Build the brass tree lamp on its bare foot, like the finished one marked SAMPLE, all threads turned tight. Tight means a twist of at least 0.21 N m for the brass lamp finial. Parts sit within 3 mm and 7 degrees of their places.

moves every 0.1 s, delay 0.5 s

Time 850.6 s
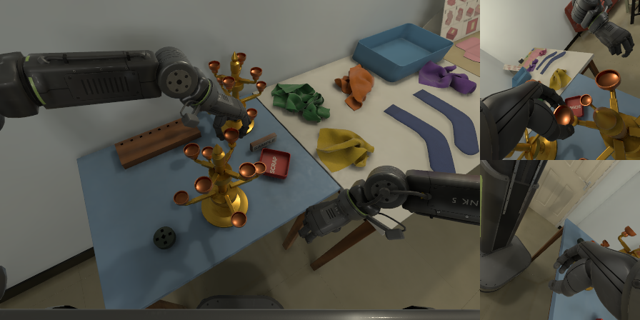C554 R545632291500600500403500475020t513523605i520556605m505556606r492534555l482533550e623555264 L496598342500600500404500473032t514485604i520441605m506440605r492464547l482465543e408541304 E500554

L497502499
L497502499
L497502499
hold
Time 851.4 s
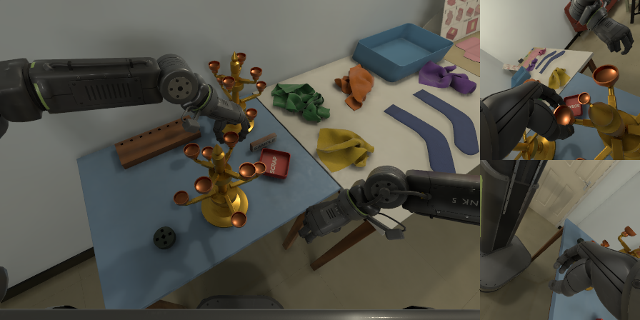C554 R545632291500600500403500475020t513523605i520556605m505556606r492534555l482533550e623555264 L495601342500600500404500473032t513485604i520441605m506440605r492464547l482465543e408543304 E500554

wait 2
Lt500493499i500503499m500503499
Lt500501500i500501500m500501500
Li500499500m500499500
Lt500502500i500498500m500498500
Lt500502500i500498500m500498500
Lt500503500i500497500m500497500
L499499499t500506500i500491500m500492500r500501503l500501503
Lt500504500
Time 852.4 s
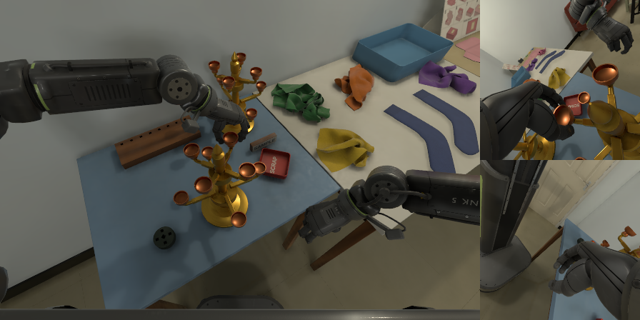C554 R545632291500600500403500475020t513523605i520556605m505556606r492534555l482533550e622555264 L495601342500600500404500473034t513487604i520440605m506439605r492464547l482465543e408543304 E500554

Lr500502506l501502505
Lr500500503l500500503
Lr500500503l500500502
Ll500500501
Lr500500502l500500501
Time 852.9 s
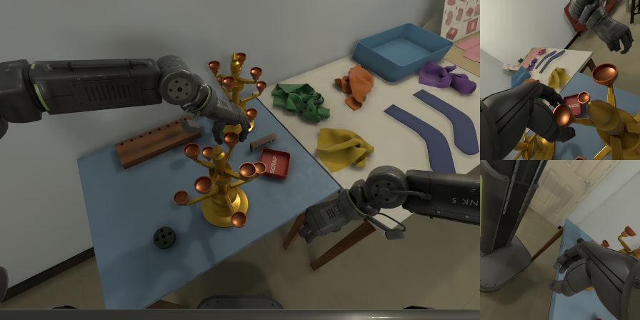C554 R545632291500600500403500475020t513523605i520556605m505556606r492534555l482533550e623555264 L495602342500600500404500473042t513490604i520435605m506434605r492464548l482465543e408543304 E500554

Ll500500501
L499496499
L499491499r500501501l501500501e501492500
L499487498e501491500
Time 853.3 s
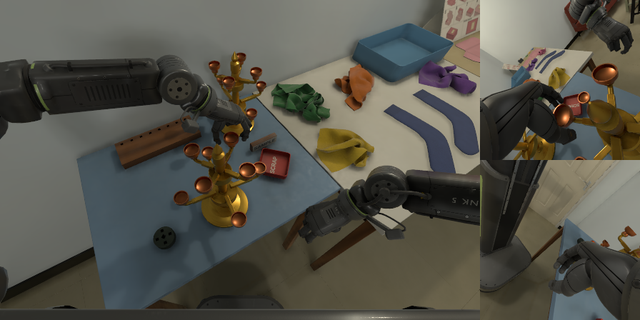C554 R545632291500600500403500475020t513523605i520556605m505556606r492534555l482533550e623555264 L495601342500600500404500473050t513493604i520430605m506430605r492465553l482467548e408543304 E500554

L500484498
L500479500l500501501
L500473504
L500463510
L500454517
L500446524
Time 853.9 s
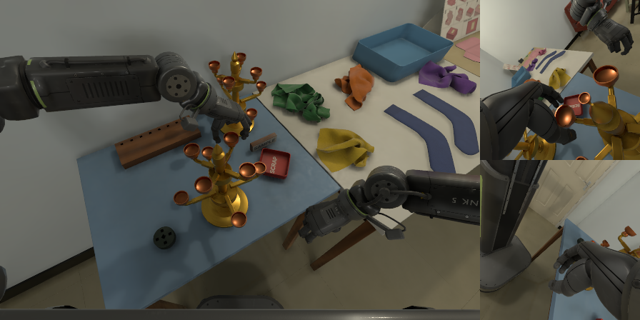C554 R545632291500600500403500475020t513523605i520556605m505556606r492534555l482533550e623555264 L495599342500600500404500473050t513493604i520430605m506430605r492466555l482467549e408541304 E500554

L500442530e518478506
L500443532
L501445532
L501451528
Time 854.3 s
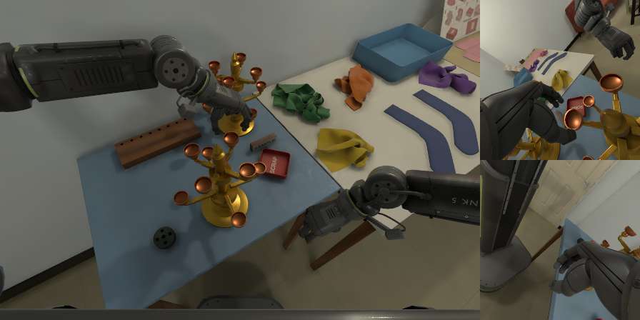C554 R545632291500600500403500475020t513523605i520556605m505556606r492534555l482533550e623555264 L495592344500600500404500473050t513493604i520430605m506430605r492466555l482467550e408538303 E500554

L501460523
L500472516
L499484508
hold
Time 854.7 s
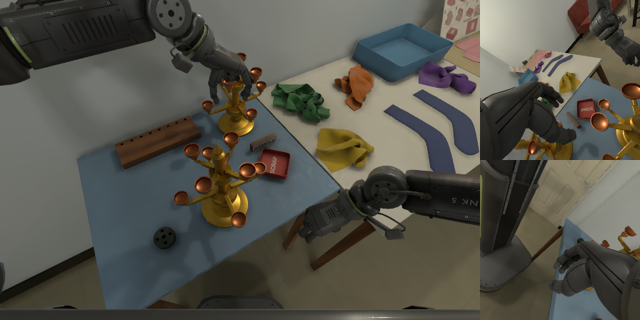C554 R545632291500600500403500475020t513523605i520556605m505556606r492534555l482533550e623555264 L495575353500600500404499473050t513493604i520430605m506430605r492466555l482468550e413532305 E500554

hold
hold
hold
hold
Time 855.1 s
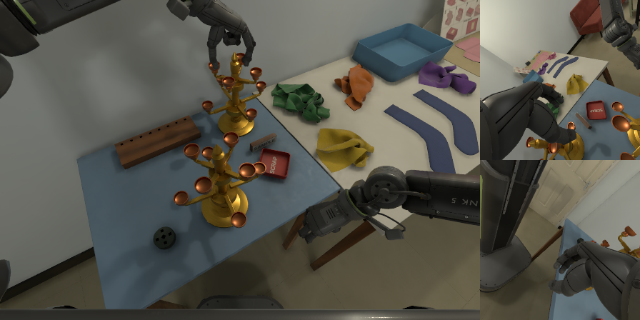C554 R545633291500600500403500475020t513523605i520556605m505556606r492534555l482533550e622555264 L496561361500600499404500473050t513493604i520430605m506430605r492466555l482468550e420528307 E500554

hold
hold
hold
hold
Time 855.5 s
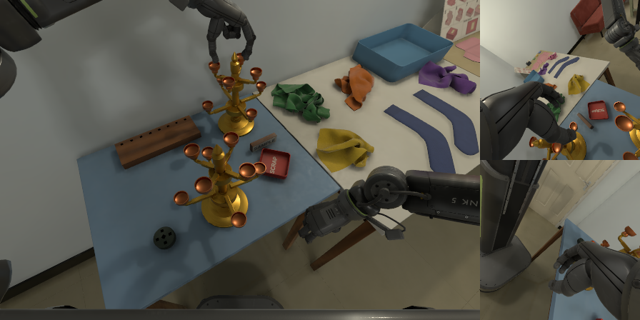C554 R545633291500600500403500475020t513523605i520556605m505556606r492534555l482533550e622555264 L496559362500600500404500473050t513493604i520430605m506430605r492466555l482468550e421527307 E500554

hold
hold
hold
hold
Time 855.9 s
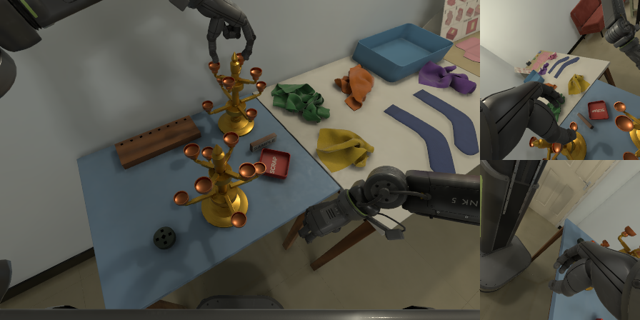C554 R545633291500600500403500475020t513523605i520556605m505556606r492534555l482533550e622555264 L496559362500600500404500473050t513493604i520430605m506430605r492466555l482468550e420527307 E500554

hold
hold
hold
hold
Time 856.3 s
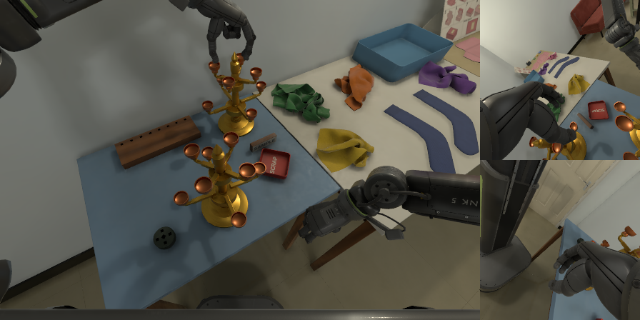C554 R545633291500600500403500475020t513523605i520556605m505556606r492534555l482533550e622555264 L496559362500600500404500473050t513493604i520430605m506430605r492466555l482468550e420527307 E500554

done
